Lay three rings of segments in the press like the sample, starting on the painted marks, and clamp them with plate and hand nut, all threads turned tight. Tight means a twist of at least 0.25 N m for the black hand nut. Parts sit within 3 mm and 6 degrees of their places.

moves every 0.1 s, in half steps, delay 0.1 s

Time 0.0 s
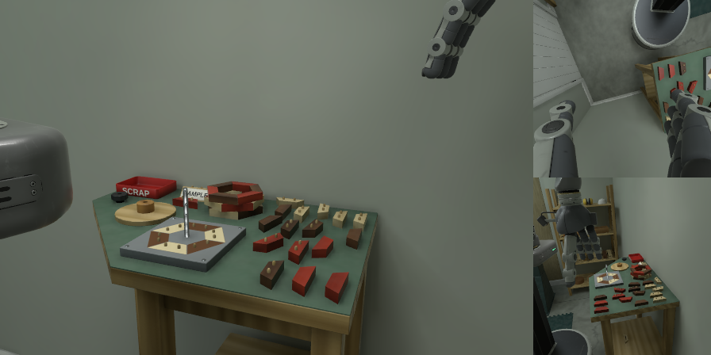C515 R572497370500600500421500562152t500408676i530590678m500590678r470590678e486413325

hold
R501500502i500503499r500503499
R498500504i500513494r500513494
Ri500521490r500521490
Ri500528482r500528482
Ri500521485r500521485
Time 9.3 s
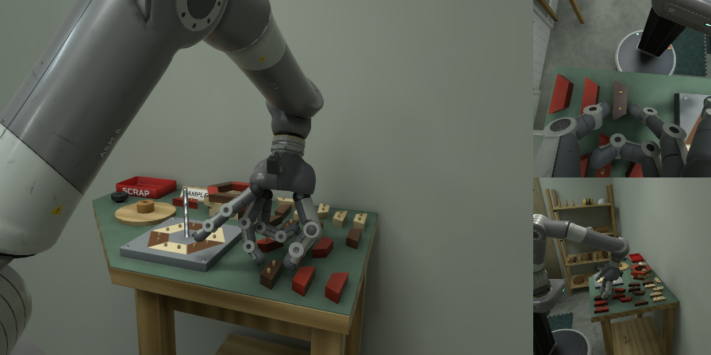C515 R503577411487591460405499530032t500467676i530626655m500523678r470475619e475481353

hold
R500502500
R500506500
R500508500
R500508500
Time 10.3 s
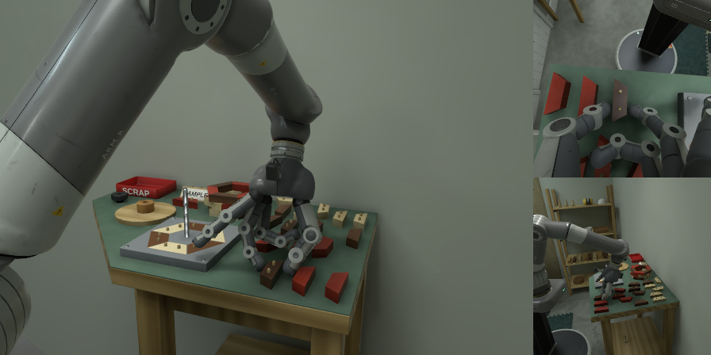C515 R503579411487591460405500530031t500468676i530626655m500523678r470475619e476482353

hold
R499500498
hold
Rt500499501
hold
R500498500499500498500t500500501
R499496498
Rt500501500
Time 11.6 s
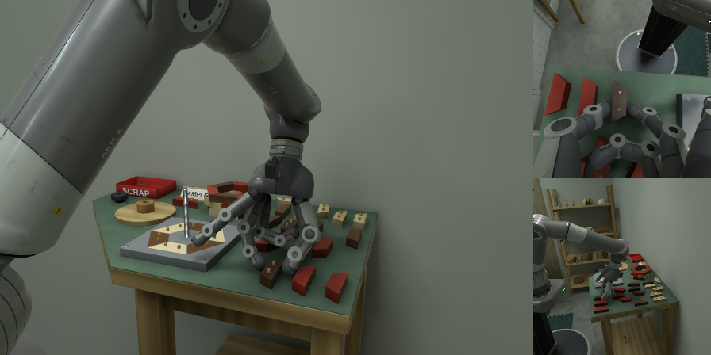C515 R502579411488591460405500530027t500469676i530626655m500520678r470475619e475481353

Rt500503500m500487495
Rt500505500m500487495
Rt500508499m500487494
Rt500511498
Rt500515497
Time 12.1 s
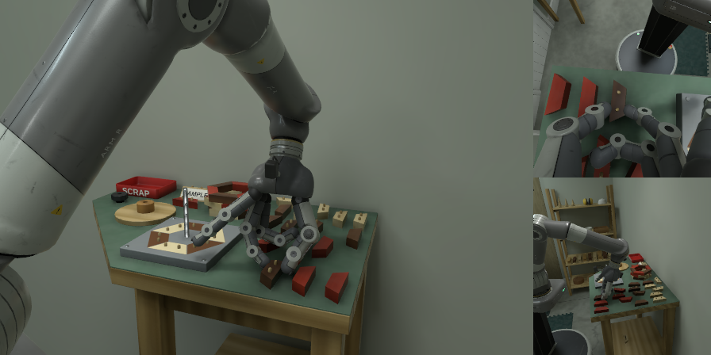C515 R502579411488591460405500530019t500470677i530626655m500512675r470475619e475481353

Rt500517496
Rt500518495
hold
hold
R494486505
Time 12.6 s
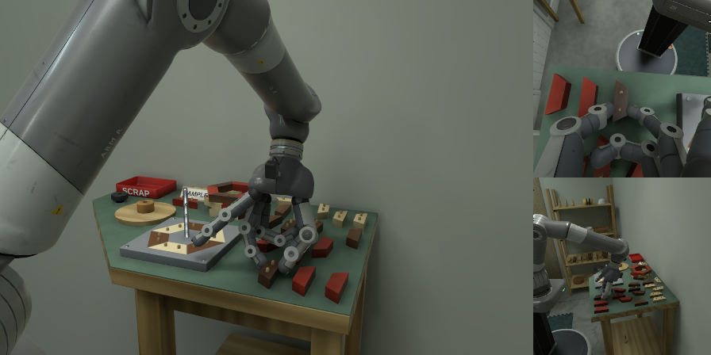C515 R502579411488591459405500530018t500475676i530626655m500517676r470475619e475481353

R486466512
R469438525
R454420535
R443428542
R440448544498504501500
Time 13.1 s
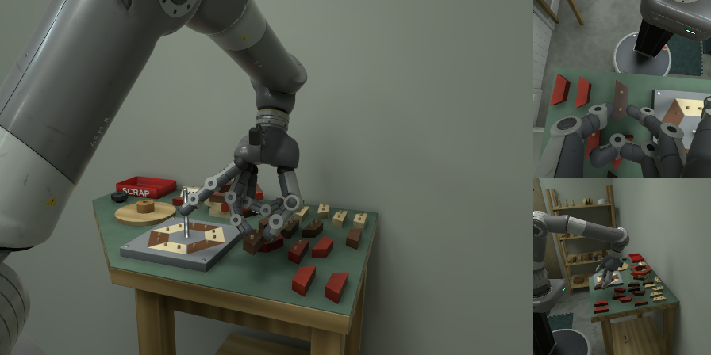C515 R495564417488591460405501530018t500476676i530626655m500517676r470475619e470478355

R440474547498520501500
R442496546498540501500
R446516542500560503500e516512510
R452530537501570502500e514508498
R467534523501556502500
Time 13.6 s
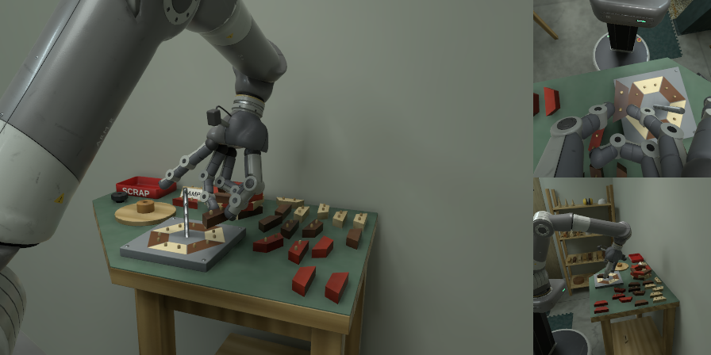C515 R478562429474590466421501561018t500476676i530626655m500517677r470475619e468479360

R481530514501534502500
R492518507501516502500
hold
R502500499502502499500
hold
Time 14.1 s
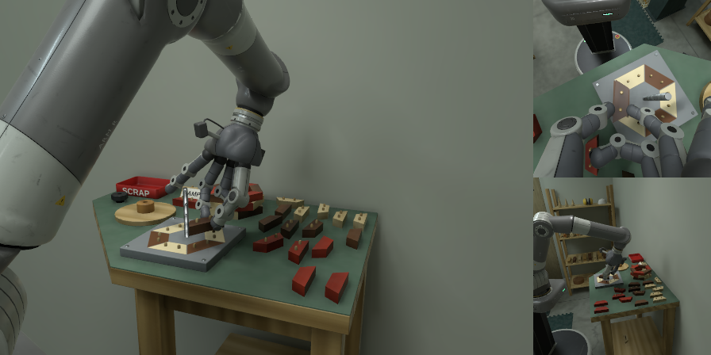C515 R474567432467590473436500577018t500476676i530626655m500517677r470475619e470480360

hold
R495512494500496500500
R491522489501494502500
R493522495
R497520500500498500500
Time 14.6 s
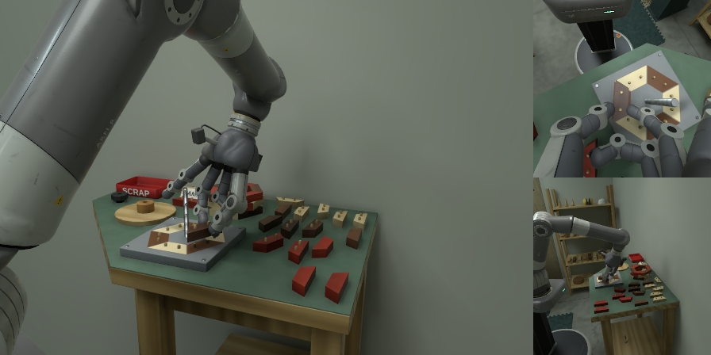C515 R473570431467590472435500576018t500476676i530626655m500517677r470475619e469479359

R498518501
R500514500
R502510499
R500508500
hold
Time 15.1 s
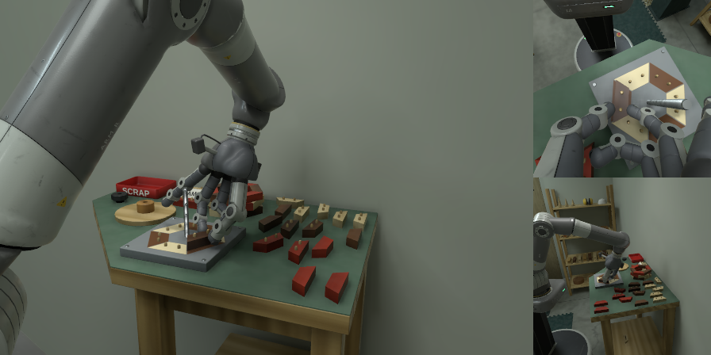C515 R473574431468590472434500575018t500476676i530626655m500518677r470475619e470480360

hold
hold
Rt500487500m500507500
Rt500488499m500506499
Rt500489498
Rt500491499m500504500
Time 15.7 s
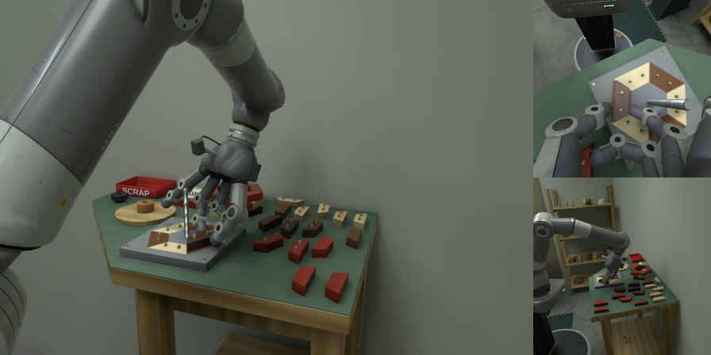C515 R473574431468590472434500575030t500468676i530626655m500522676r470475619e471481360

Rt500498500m500500501
Rt500501501m500498502
Rt500503501m500497502
hold
Rt500502500
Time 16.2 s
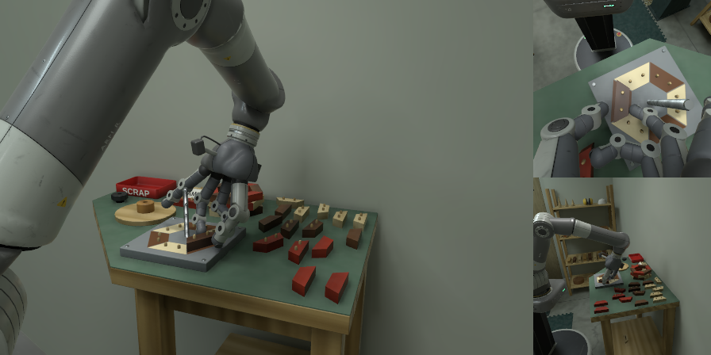C515 R473574431468590472434500575032t500466676i530626655m500522678r470475619e470480360

Rm500499500
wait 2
R500490500
R503478500
R510470505500498497500
R526474514500494497500
R560484532503488497500
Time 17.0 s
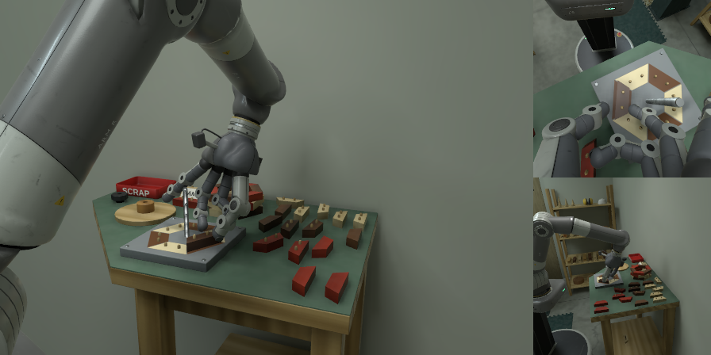C515 R474570431469591472434500575031t500467676i530626655m500521678r470475619e469480360

R592496550506484495500
R608502557508480493500
R612502561508478493500
R616500563509478492500
R615502561509478492500
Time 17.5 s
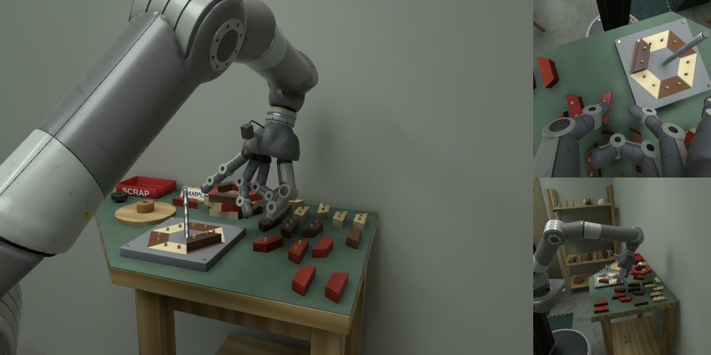C515 R498568445477593473423499564031t500467676i530626655m500521678r470475619e479491372

R605506556509478492500
R596512552508480493500
R573514537505486493500
R545516524503492495500
R521510511503496497500
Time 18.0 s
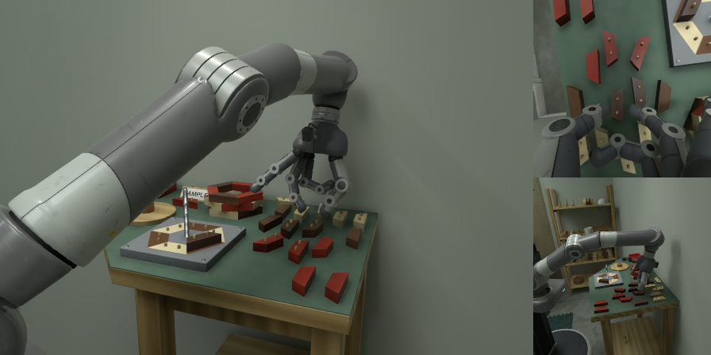C515 R525570459486596476413499549031t500467676i530626655m500521678r470475619e485511391

hold
R501500502
hold
R500500500
R498506501502498499500
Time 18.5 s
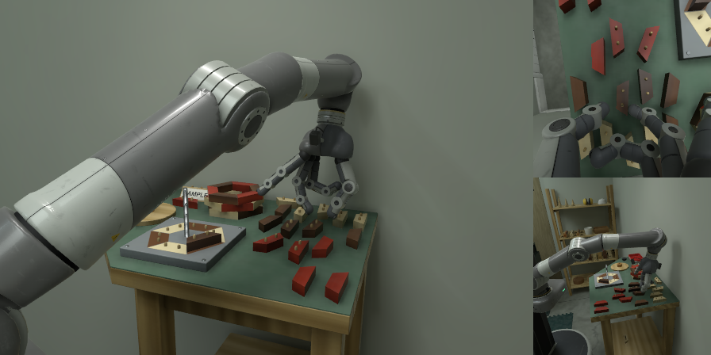C515 R528572461487596477412500547031t500467676i530626655m500521678r470475619e485514393

R497512505502496499500
R497520505
R498526501
R502524499e512502489
R500518500e511504491
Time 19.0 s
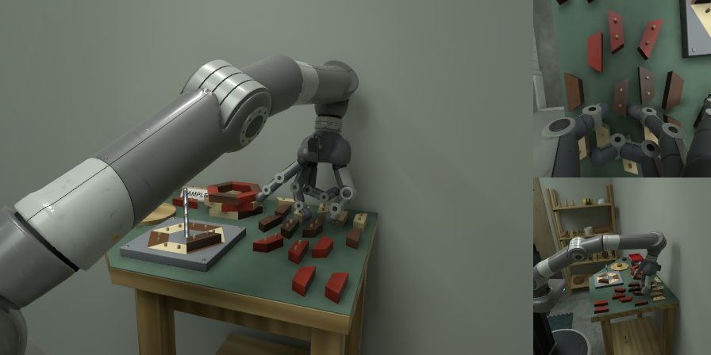C515 R527576461488597477411500546031t500467676i530626655m500521678r470475619e486513392

R498514501
R500506500
hold
hold
R500500500
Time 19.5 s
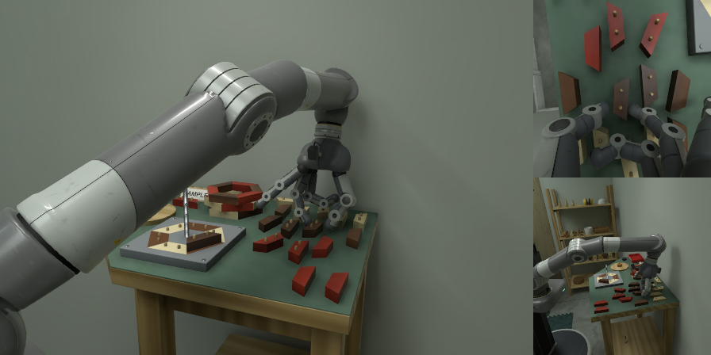C515 R527579461488597477411500546031t500467676i530626655m500521678r470475619e487514391

hold
Rt500505500m500496500
Rt500507500m500488496
Rt500506500m500488496
Rm500488496
Rt500505500m500488495
Rt500508499m500487494
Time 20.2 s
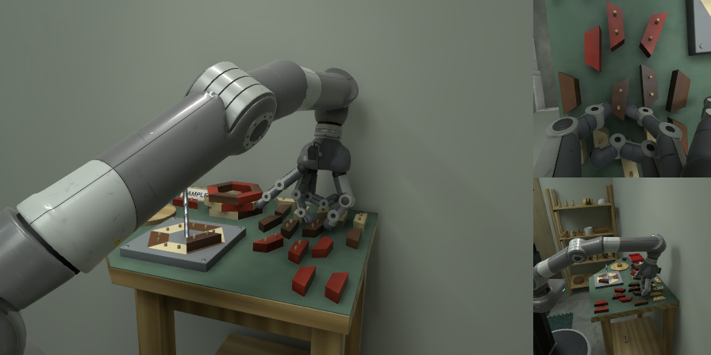C515 R527579461488597477411500546020t500470676i530626655m500514676r470475619e487514391

Rt500511498
Rt500514497
Rt500516496
Rt500518495
hold
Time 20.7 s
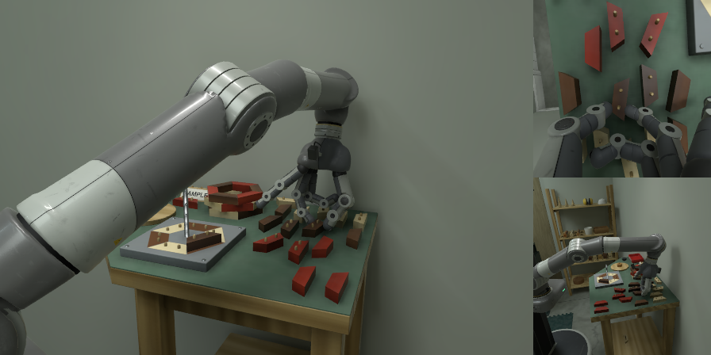C515 R527579461488597477411500546019t500472677i530626655m500514676r470475619e487514391

hold
R500488500
R497470500
R486438496500496500500
R469408492500492500500
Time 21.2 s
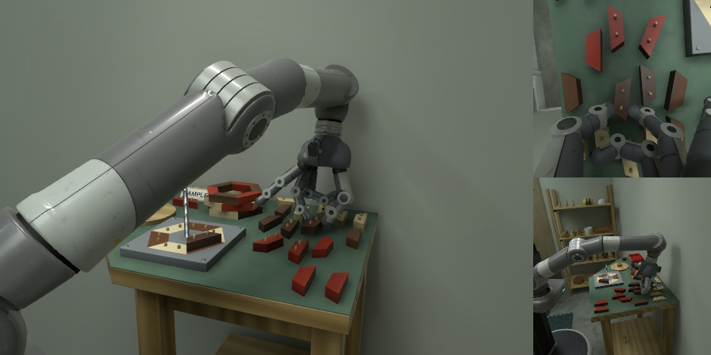C515 R527576461488597477411500546018t500476676i530626655m500517677r470475619e486514391

R431388486500482500500
R397388476499474498500
R376406468499470498500e444404440
R369434466498468501500
R370466467497468503500
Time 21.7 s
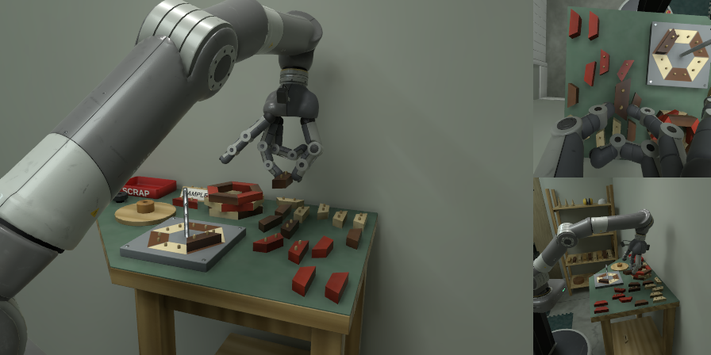C515 R506549456494597476404501528018t500476676i530626655m500517677r470475619e474493382

R366490469497468503500
R366500469498466501500
R369500469498466501500
R368502467500468503500
R372508469500468503500e449470463
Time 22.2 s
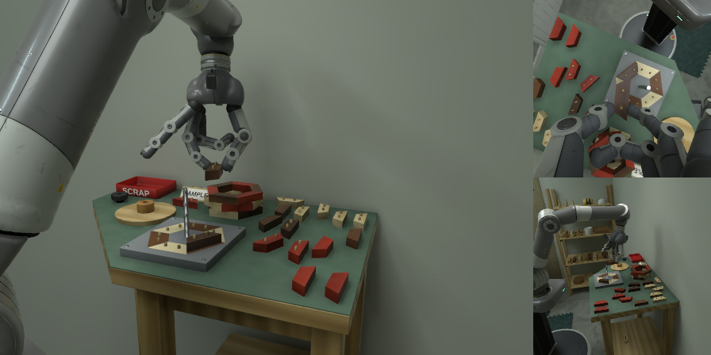C515 R470544447502597474400501497018t500476676i530626655m500517677r470475619e457477367

R391530473498474501500e465482475
R419558481498480501500
R457580490500488503500
R483588496
R497570500
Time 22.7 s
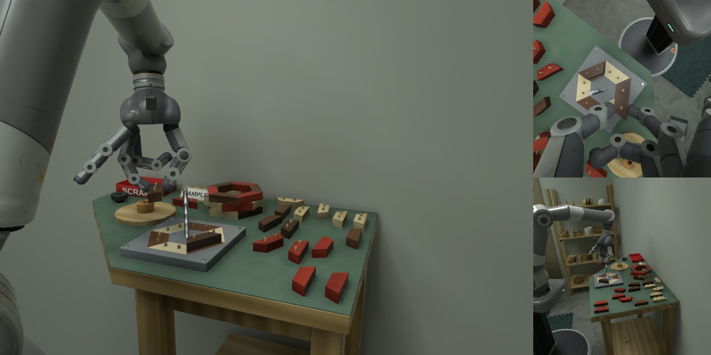C515 R445556441508596475403501474018t500476676i530626655m500517677r470475619e449472362

R500544500
R500520500
hold
hold
hold
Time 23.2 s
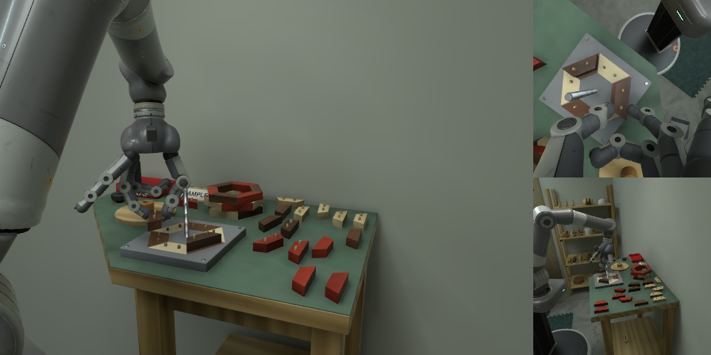C515 R445567441507597475403500474018t500476676i530626655m500517677r470475619e452474364

hold
hold
R505508496500502500500
R510518494500504500500
R509522495
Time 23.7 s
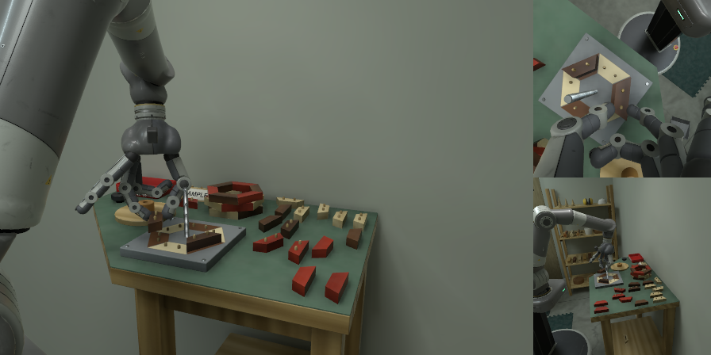C515 R445569441507597475403500476018t500476676i530626655m500517677r470475619e452474364

R506520500
R501516502
R500514500
R502512499
R502508499
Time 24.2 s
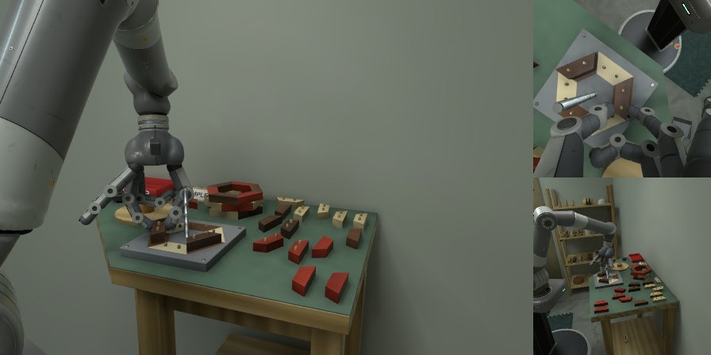C515 R446574440506597475403500476018t500476676i530626655m500517677r470475619e454475365

R500504500
hold
hold
hold
Rt500486500m500507500
Rt500488499
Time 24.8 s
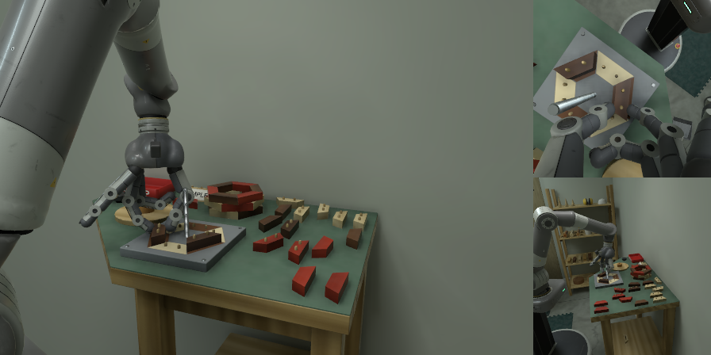C515 R446574440506597475403500476018t500476676i530626655m500518677r470475619e454475365

Rt500489498m500507499
Rt500493499m500505500
Rt500501500m500500501
Rt500503501
Rt500505501m500498501
hold
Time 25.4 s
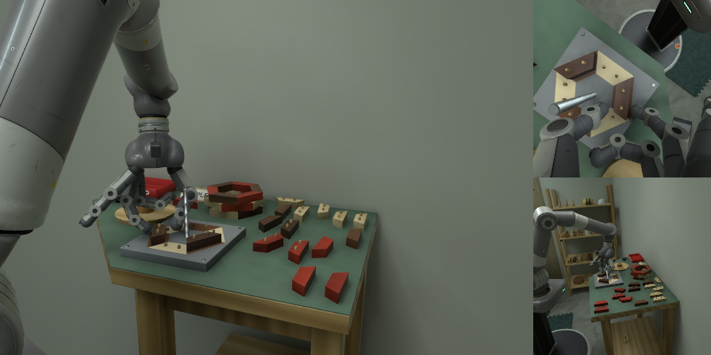C515 R446574440506597475403500476035t500466675i530626655m500524677r470475619e454475365

hold
hold
hold
R500484500
R500468500
R502456499
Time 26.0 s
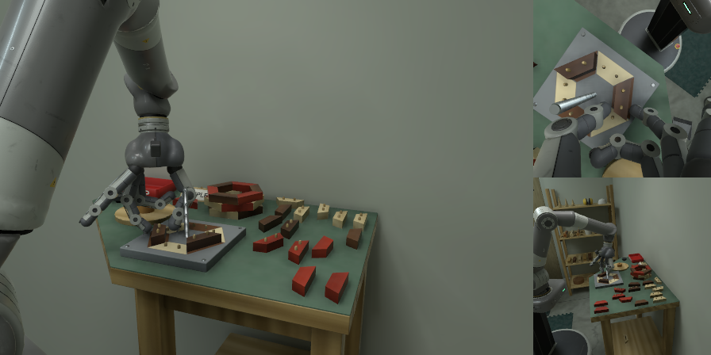C515 R446573441506597475403500476030t500469676i530626655m500523678r470475619e453475365

R505454503
R523468514500506500500
R545490527500516500500
R567500537498542501500
R579500542498566501500e556536539
